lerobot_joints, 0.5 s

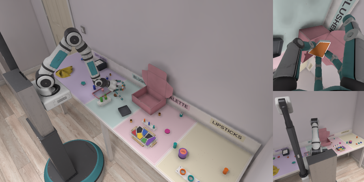R joints 20 39 133 0 -46 23, 584 -190 165, 77 -28 -57, 36 -55 75, 32, tips 0 -24 146, 89 -29 145, 15 20 146, -14 19 146, -97 -32 142. Torso joints 806. Base. Camera -215 -1207 1213, 53 55 -65, 71 -70 -2
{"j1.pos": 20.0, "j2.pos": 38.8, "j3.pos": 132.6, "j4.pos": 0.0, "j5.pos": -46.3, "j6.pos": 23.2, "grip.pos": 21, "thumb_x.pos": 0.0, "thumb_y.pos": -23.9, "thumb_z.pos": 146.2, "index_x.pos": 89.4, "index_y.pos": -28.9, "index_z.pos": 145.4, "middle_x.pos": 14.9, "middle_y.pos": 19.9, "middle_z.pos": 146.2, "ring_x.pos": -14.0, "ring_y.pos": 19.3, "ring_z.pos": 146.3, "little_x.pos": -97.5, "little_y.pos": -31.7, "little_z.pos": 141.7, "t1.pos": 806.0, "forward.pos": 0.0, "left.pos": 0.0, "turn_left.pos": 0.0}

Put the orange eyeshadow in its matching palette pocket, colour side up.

{"j1.pos": 20.0, "j2.pos": 38.9, "j3.pos": 132.5, "j4.pos": 0.1, "j5.pos": -46.3, "j6.pos": 23.2, "grip.pos": 11, "thumb_x.pos": 0.0, "thumb_y.pos": -14.2, "thumb_z.pos": 141.2, "index_x.pos": 90.0, "index_y.pos": -29.1, "index_z.pos": 144.8, "middle_x.pos": 8.2, "middle_y.pos": 12.2, "middle_z.pos": 141.5, "ring_x.pos": -8.6, "ring_y.pos": 12.1, "ring_z.pos": 142.4, "little_x.pos": -99.8, "little_y.pos": -32.4, "little_z.pos": 139.8, "t1.pos": 806.0, "forward.pos": -26.8, "left.pos": -112.4, "turn_left.pos": -0.1}
